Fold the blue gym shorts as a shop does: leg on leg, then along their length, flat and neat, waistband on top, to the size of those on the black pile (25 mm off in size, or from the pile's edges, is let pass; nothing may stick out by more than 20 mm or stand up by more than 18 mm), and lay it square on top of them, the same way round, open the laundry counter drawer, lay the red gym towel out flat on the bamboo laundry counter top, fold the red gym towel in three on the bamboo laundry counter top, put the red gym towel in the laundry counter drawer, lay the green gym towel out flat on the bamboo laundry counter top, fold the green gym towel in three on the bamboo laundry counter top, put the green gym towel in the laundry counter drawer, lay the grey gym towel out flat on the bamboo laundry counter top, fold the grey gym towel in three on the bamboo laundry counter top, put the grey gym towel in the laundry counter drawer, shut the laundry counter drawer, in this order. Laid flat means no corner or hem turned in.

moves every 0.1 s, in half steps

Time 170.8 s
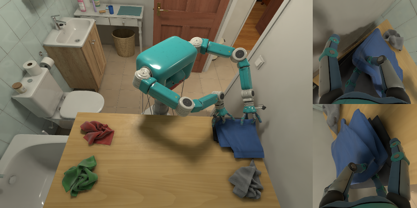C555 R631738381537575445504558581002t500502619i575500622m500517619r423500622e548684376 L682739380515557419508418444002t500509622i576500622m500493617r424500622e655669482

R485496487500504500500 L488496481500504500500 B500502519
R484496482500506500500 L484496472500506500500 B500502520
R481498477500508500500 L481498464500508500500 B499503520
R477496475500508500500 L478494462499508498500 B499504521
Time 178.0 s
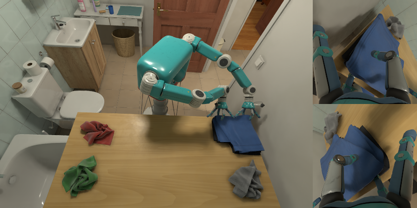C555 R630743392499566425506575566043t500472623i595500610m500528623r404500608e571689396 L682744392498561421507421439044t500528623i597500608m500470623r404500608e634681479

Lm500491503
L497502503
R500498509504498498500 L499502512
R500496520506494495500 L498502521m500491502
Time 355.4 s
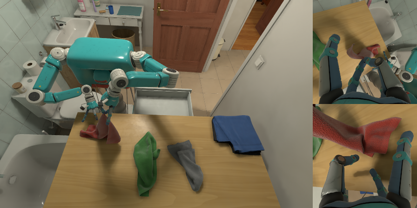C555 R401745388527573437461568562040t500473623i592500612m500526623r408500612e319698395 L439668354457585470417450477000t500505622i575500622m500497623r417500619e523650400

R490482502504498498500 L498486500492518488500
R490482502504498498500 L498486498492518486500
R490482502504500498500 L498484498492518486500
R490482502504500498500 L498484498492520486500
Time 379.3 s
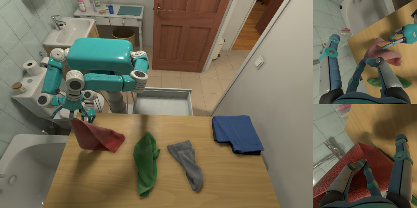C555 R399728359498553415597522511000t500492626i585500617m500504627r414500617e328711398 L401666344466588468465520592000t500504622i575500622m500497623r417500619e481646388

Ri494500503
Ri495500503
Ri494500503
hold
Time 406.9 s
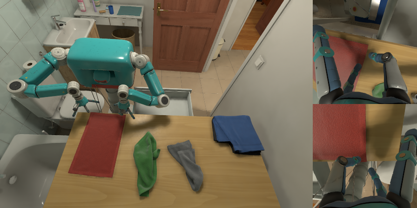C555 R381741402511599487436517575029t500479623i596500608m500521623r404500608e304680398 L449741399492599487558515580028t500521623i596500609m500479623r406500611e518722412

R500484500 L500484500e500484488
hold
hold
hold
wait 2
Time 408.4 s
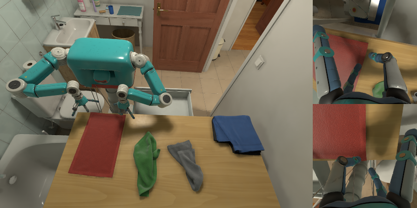C555 R381739402510599488436516575029t500479623i596500608m500521623r404500608e304679397 L449740398492599489559514580028t500521623i596500609m500479623r406500611e522710406

Le523418475
Le517416477
Le511416480
Le505418482
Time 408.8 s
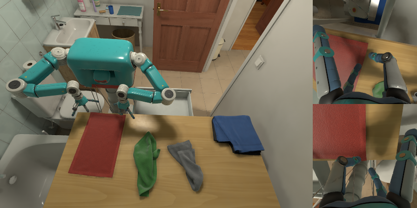C555 R381739402510599488436516575029t500479623i596500608m500521623r404500608e304679397 L449740398492599489559514580028t500521623i596500609m500479623r406500611e526692401

Le500420484
Le496422486
Le492424488
Le486424488
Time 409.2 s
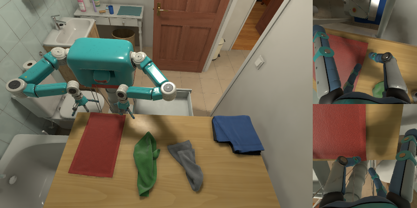C555 R381739402510599488436516575029t500479623i596500608m500521623r404500608e304679397 L449740398492599489559514580028t500521623i596500609m500479623r406500611e525674398

Le484428492
L500496500e486450494
Le496480498
hold
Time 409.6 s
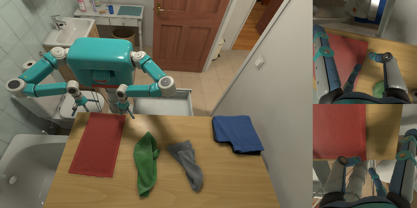C555 R381739402510599487436516575029t500479623i596500608m500521623r404500608e304678397 L449739398492599489559514580028t500521623i596500609m500479623r406500611e522663396

L500500504500500500500
hold
E500502
E500515
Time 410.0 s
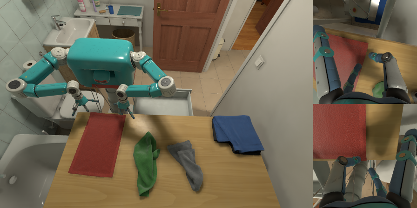C555 R381739402510599488436516575029t500479623i596500608m500521623r404500608e304679397 L449740398492599489559514580028t500521623i596500609m500479623r406500611e522664396

E500533
E500542
E500534
hold
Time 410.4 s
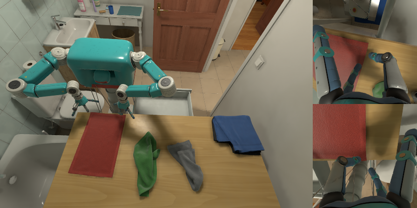C555 R381739402510599488436516575029t500479623i596500608m500521623r404500608e304679397 L449740398492599489559514580028t500521623i596500609m500479623r406500611e522664396

hold
hold
hold
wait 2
R502506506502500502500m500501500 L500506506500504500500t500501500m500499500
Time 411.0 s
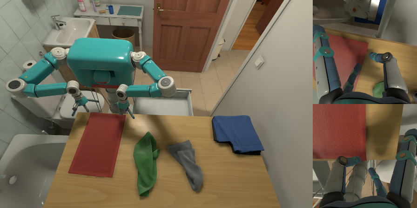C555 R381739402510599488436516575029t500479623i596500608m500521623r404500608e304679397 L449740398492599489559514580028t500521623i596500609m500479623r406500611e522664396

R504516512504498502500 L498516512500510500500
R506524514504498502500 L498522516500512500500
R506526512502498502500 L498524516502514500500
R506528512502498504500 L498528512502514500500
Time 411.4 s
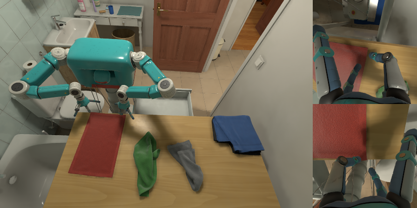C555 R382745404509599490435513575030t500479623i596500608m500522623r404500608e307683396 L449744401492599490566513574030t500522623i596500609m500478623r406500611e521667396

R504530510504500504500 L498530510500514500500
R502528506 L500530506500512500500
R500528504 L500528504500508500500
R500526502500498500500 L500524502
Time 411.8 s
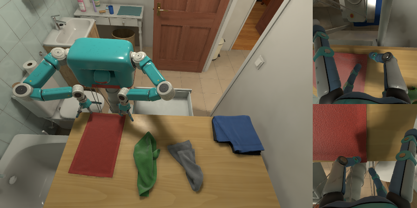C555 R383751406507599492435510575030t500479623i596500608m500522623r404500608e308687396 L449751402491599491572513568030t500522623i596500609m500478623r406500611e521672395

R500520502 L500520502
R500510502 L500512502
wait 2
R500498502
hold
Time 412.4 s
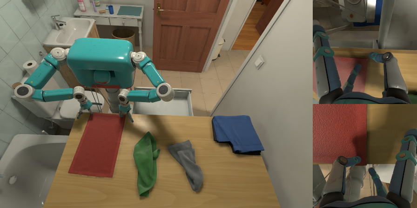C555 R383755406507599492434510574030t500479623i596500608m500522623r404500608e308689397 L449755402491599491572513568030t500522623i596500609m500478623r406500611e521675395

R500500502 L500500500
R500502502
R500502500 L500502502
R500502500 L500502502
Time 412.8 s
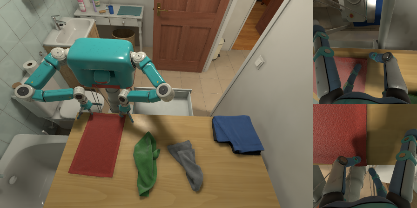C555 R383755406507599492434510574030t500479623i596500608m500522623r404500608e309690397 L449755402491599491572513568030t500522623i596500609m500478623r406500611e520675395

R500502502 L500502502
R500502502 L500502500
R500504500
R500504500 L498502500
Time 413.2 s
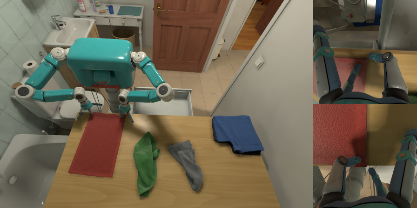C555 R383756406507599492434511574030t500479622i596500608m500522623r404500608e309690397 L449756402491599491572513568030t500521623i596500609m500478623r406500611e520676395

R500504500t500499501
L498502500500500500500
hold
Rt500498502 L500500500t500501501
Rt500497502
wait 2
Rt500504501m500495500 Lt500496501m500506500r497500497
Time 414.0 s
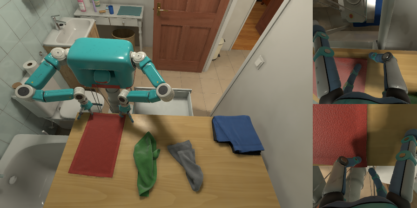C555 R383756406507599492434511574029t500480623i596500608m500522623r404500608e308690397 L449755402491599492572512568030t500521623i596500609m500478623r406500611e520676395

Lt500496500
R498502502t500505500 Lt500495500
Rt500499500m500495500 Lt500495500m500506500
Rm500495500 Lt500495500m500506499r497500497
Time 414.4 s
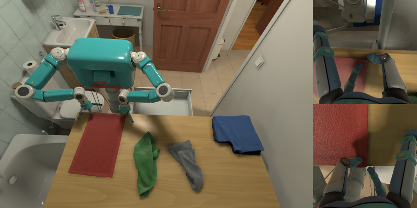C555 R383756405508599491434511574022t500482624i596500608m500517623r404500608e308690397 L449756402491599491572512568020t500516623i596500609m500483624r407500611e520676395

Rm500495500 Lt500495500m500507499
Rt500502499m500498499 L500500502t500495500m500507499
Rt500511496i498500501m500487493r502500502 L500500502t500495500m500507499
Rt500519490i496500503m500476484r505500504 L500502502t500495500m500507499
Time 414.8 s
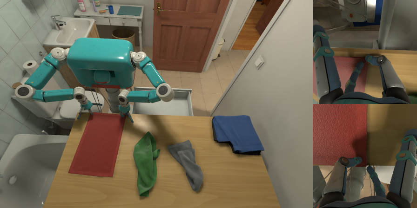C555 R383756406507599492434511574019t500482623i596500609m500515623r404500609e308690397 L449756402491599491572513568009t500510623i596500609m500487624r407500611e520676395

Rt500523487i495500504m500470478 Lt500495500m500502499
Rt500516490i495500504r505500504 Lt500495500
Rt500507496i495500504m500476482r505500504 Lt500495500
R504498490t500503499i495500504m500477483r505500504 Lt500495500
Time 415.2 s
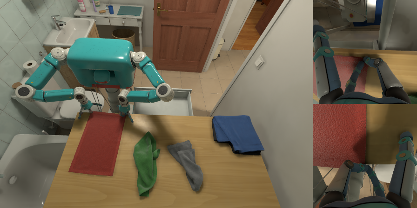C555 R382757407507600493434509574000t500500613i590500613m500508620r410500613e308691397 L448756402491599491572513568003t500504624i596500609m500488623r407500611e520676395

Ri494500504r506500504 Lt500495500
R500498500500500500500t500504498i494500504m500476482r506500504 L500498500t500492495i499500501m500513494r498500498
Rt500505497i494500504m500475482r506500504 Lt500484488i497500503m500525484r501500500
Rt500507496i494500503m500476482r506500503 Lt500478482i494500505m500534475r503500502
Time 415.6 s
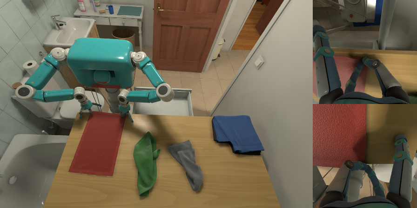C555 R382757407506600494434509574000t500499615i584500618m500506619r416500618e308691397 L449756402491599491572513568000t500502623i595500609m500489623r408500612e520676395

Rt500508496i495500503m500476482r506500503 Li493500505r504500503
Ri496500502m500475481 Li494500504m500532476r503500502
R502496496t500509495i496500502r505500502 Li495500504r502500501
R500492496m500474480 L500494500i494500504
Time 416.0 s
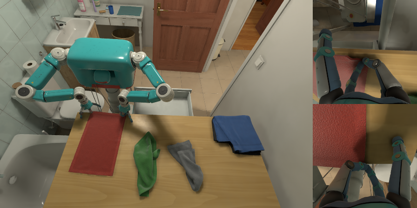C555 R382757407506600494434509574000t500499616i579500620m500506621r422500621e309691397 L448756402491599491572513568000t500502623i588500615m500489623r416500618e520676395

R500486496t500509494 L500488500r499500499
R500480496t500509494i497500501 L500486500i495500503
R500478498m500473478 L500484500i495500503r497500498
R500482500 L500484502i495500503
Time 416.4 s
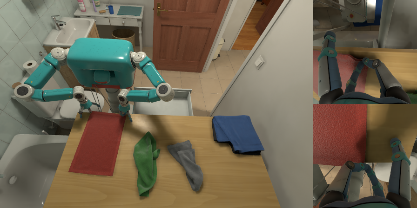C555 R382754407507600493434509574000t500500617i576500622m500506622r425500622e308689397 L448753402491599491572513568000t500502623i582500619m500490623r419500620e520674395

R500486502t500494506i521500487m500498501r479500487 L500488502i496500502
hold
Rt500496505m500496501
Rt500501502m500496499 Li498500501
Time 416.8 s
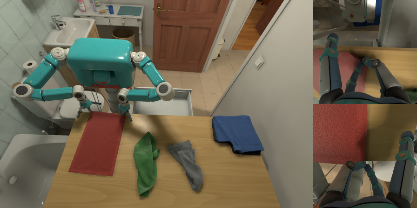C555 R382752407507600493434509574000t500495622i594500611m500506624r406500611e308688396 L449752402491599491572513568000t500502623i578500621m500490623r418500619e520673395

R500490500500502500500t500504498i501500499m500489494r498500498 L500490500500498500500
R500480500500504500500t500511494i496500503m500481488r503500503 L500480500500494500500
R500472498500506500500t500504498i495500504m500491495r506500505 L500472498500492500500
R500468496500506500500t500503499i495500504m500493497 L500470498502492498500
